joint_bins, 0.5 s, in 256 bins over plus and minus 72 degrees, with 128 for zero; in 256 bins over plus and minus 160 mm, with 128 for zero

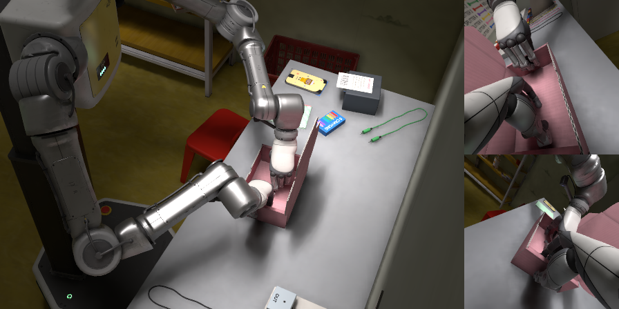R joints 19 35 -33 111 59 -65 -35, 550 -139 885, 12 5 -99, 23 97 8, 7, tips 17 38 133, 25 61 134, 6 63 133, -11 64 131. L joints 52 29 -71 91 65 -57 -15, 584 5 858, -2 18 -98, -13 98 18, 16, tips 16 -27 122, 18 -73 122, 7 -47 81, -11 -44 71. Torso joints 850. Base. Camera 620 -1074 2152, -10 66 -74, 98 19 3

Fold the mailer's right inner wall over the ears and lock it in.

129 129 129 132 128 126 131 67 126 117 129 128 138 129 128 137 129 128 137 129 130 132 130 136 129 124 132 63 128 128 128 128 128 128 128 128 128 128 128 128 128 128 128 128
